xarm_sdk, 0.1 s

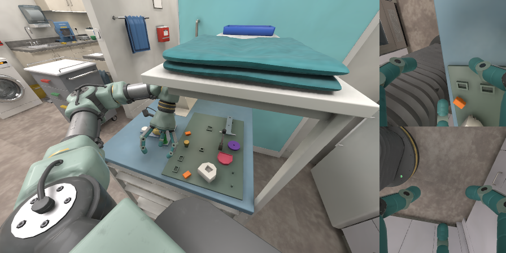R 234 -440 56, 0 0 -100, -3 -100 0, 70, tips 0 -43 147, 38 22 147, -37 21 147. L 287 323 103, -46 -3 -89, 73 56 -40, 81, tips 0 49 147, 42 -24 147, -42 -24 146. Base. Head 34 40. Camera 93 48 480, 63 43 -65, 56 -83 0
right.set_servo_cartesian([233.8, -440.3, 56.5, 179.8, 0.1, -1.9])
right.set_gripper_position(421)
right.move_thumb(0.0, -42.9, 146.6)
right.move_index(37.8, 22.1, 146.9)
right.move_middle(-37.3, 21.5, 146.7)
left.set_servo_cartesian([286.9, 322.6, 103.2, -155.7, -13.9, 121.2])
left.set_gripper_position(482)
left.move_thumb(0.0, 48.6, 146.9)
left.move_index(41.9, -24.0, 146.5)
left.move_middle(-41.6, -23.8, 146.5)
base.move(0.0, 0.0, 0.0)
head.move(34.3, 40.1)

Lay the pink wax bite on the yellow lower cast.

right.set_servo_cartesian([233.7, -440.6, 56.3, 179.9, 0.1, -1.9])
right.move_thumb(0.0, -43.0, 146.6)
right.move_index(37.3, 21.8, 146.3)
right.move_middle(-37.3, 21.6, 146.8)
left.set_servo_cartesian([319.8, 247.6, 95.3, -151.1, -4.7, 99.4])
left.set_gripper_position(483)
left.move_thumb(0.0, 48.8, 146.9)
left.move_index(42.2, -24.0, 146.6)
left.move_middle(-42.4, -23.8, 146.5)
